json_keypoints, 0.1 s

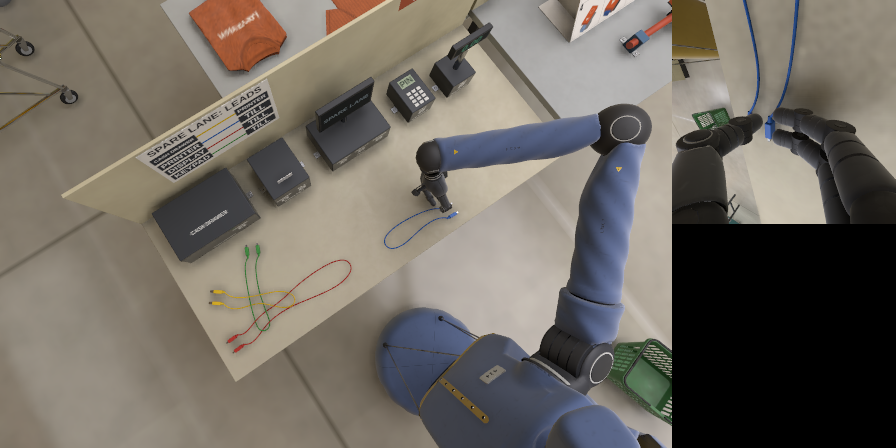R 597 -392 35, -41 -3 -91, 89 -25 -39, 13, tips 0 -40 177, 15 -4 167, -15 -4 167. Base. Camera 633 99 1339, 12 -12 -99, -69 -72 1
{"arm": {"points": [646.7, -389.3, 143.9, 582.7, -388.2, 41.1, 612.2, -396.6, 28.0], "thumb": [0.0, -40.0, 176.6], "index": [15.2, -4.2, 167.4], "middle": [-15.2, -4.2, 167.4]}, "base": [0.0, 0.0, 0.000]}

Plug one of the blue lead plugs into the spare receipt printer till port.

{"arm": {"points": [645.7, -390.3, 142.5, 581.6, -389.6, 39.7, 611.2, -397.9, 26.6], "thumb": [0.0, -40.3, 176.7], "index": [15.2, -4.3, 167.7], "middle": [-15.2, -4.3, 167.7]}, "base": [0.0, 0.1, 0.000]}
